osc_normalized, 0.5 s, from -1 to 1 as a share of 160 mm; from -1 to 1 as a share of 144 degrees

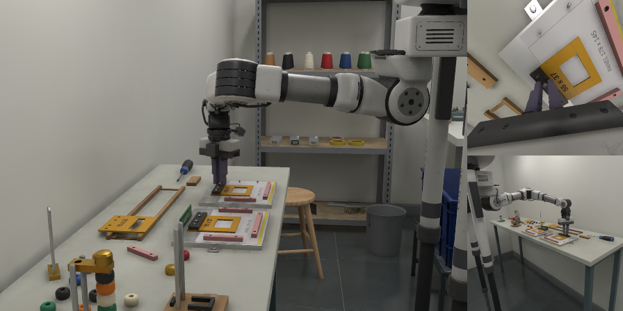R 687 -240 39, 0 0 -100, -91 41 0, 13. Base. Camera 429 1196 425, 15 -97 -21, -99 -15 -1

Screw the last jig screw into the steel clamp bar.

[0.000, 0.000, 0.000, -0.003, 0.001, 0.418, 0.77, 0.000, 0.000, 0.000]
